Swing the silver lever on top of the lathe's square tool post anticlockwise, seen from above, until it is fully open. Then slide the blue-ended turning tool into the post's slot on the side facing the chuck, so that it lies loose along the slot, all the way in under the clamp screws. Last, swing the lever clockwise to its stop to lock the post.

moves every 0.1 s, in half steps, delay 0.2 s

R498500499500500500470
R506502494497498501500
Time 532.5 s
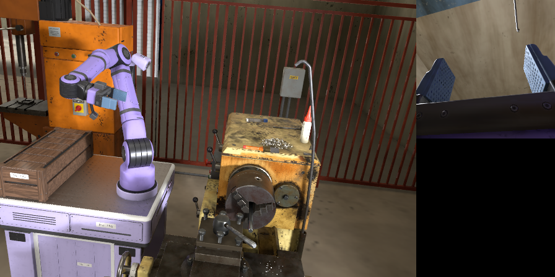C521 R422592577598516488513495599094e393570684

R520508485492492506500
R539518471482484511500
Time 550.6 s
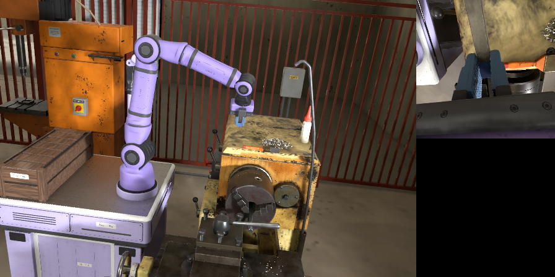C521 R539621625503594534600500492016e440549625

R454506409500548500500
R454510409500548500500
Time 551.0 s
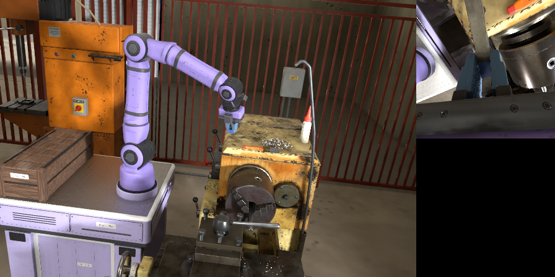C521 R529623605515594531590500456016e430548626

R455522414500548500500
R456526416500548500500
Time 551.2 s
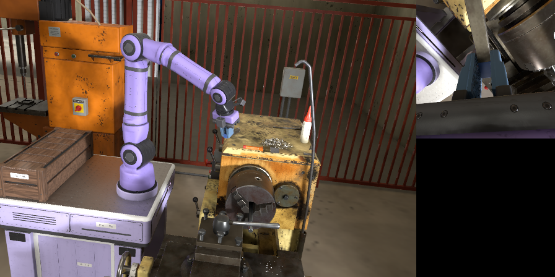C521 R524625594521594528580500440016e426548627

R454532415499548502500
R454538417498548499500
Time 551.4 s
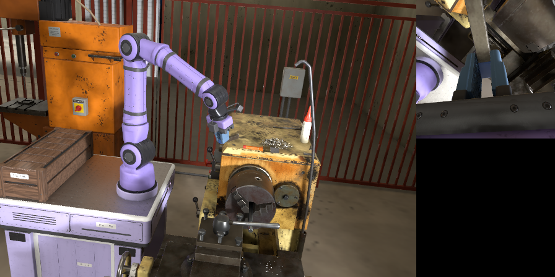C521 R519628585525594523567500426016e425548627

R454546417498548499500
R455550418500546500500
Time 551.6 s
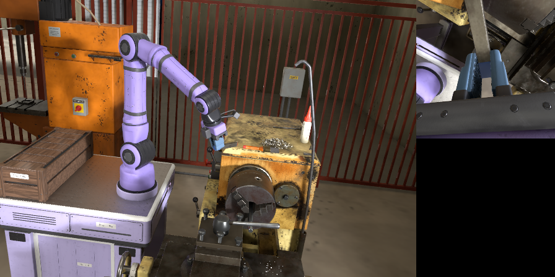C521 R514633575529594518553501415016e424548627

R459558421500544500500
R462564429498540499500
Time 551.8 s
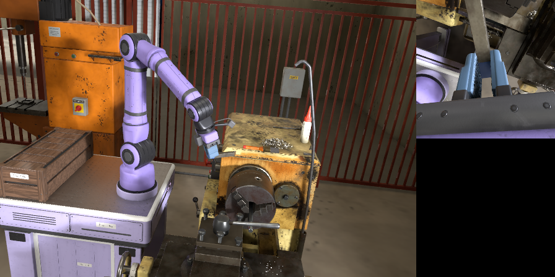C521 R509638566532594512536500407016e425548626

R470570438498534499500
R476574444500528500500
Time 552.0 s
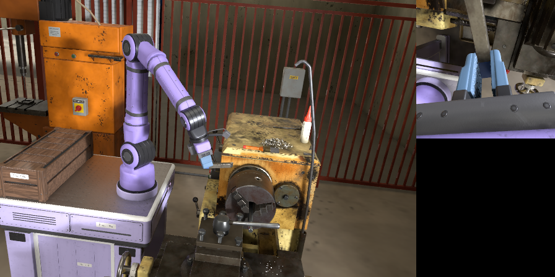C521 R505645558533594507520500402016e428548624

R480578451500522500500
R484578459498518499500
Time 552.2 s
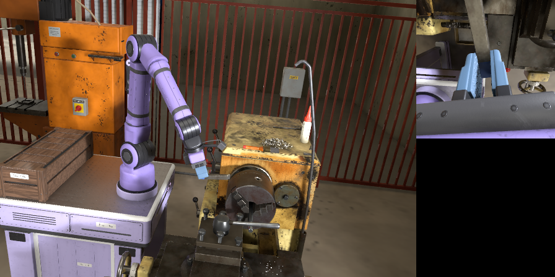C521 R502653551534594503507500400016e433548620

R487574464498514499500
R489570469500512500500
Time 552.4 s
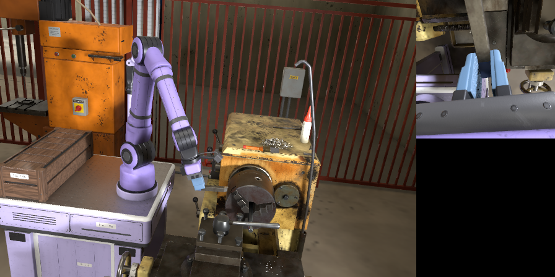C521 R500662545534594500499500400016e439549615

R493556477500510500500
R494536485500506500500
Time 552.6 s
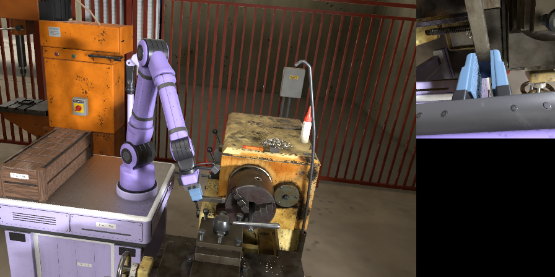C521 R499671541534594498494500400016e445551609

R496514494
R496502499
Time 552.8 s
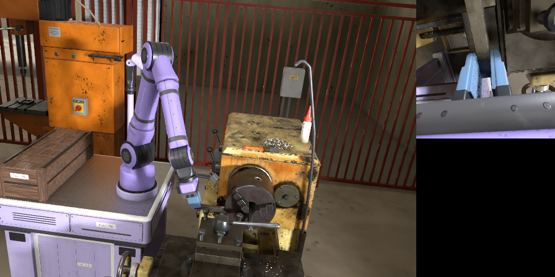C521 R499677539533594497490500401016e450552604

hold
R497496501499502497500
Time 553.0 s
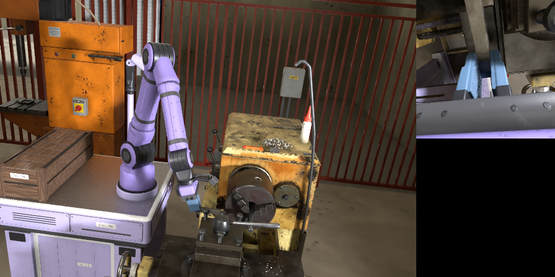C521 R498678538533594497490500401016e452553602

hold
hold
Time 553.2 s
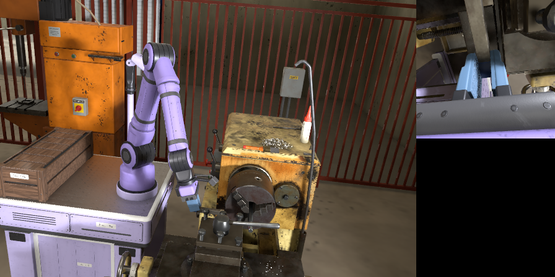C521 R498678538534594497490500401016e452553602

R498506493
R496516480499498497500
